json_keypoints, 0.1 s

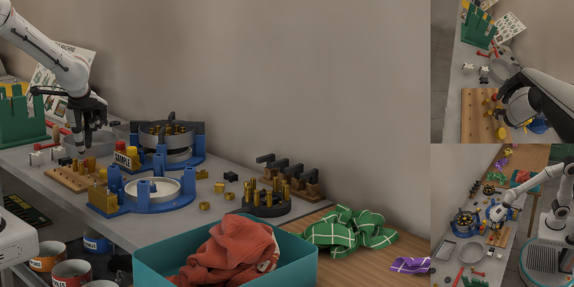R 505 209 904, 4 3 -100, 66 75 5, 24, tips 21 44 177, 34 89 178, 9 89 178, -14 57 94, -30 56 84. Base. Camera -455 -1437 1513, 64 70 -31, 74 -68 -1
{"arm": {"points": [500.6, 205.2, 1023.6, 490.5, 192.4, 902.7, 519.5, 225.1, 904.8], "thumb": [21.2, 43.7, 177.1], "index": [34.1, 88.6, 178.0], "middle": [8.9, 89.0, 178.2], "ring": [-14.0, 57.5, 93.6], "little": [-30.3, 55.7, 84.2]}, "base": [0.0, 0.0, 0.000]}

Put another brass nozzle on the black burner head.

{"arm": {"points": [492.9, 227.9, 1013.7, 483.7, 216.6, 892.6, 512.1, 249.9, 895.2], "thumb": [21.4, 43.8, 177.1], "index": [34.1, 89.3, 178.7], "ring": [-14.1, 57.5, 93.3], "little": [-30.0, 55.9, 83.8]}}
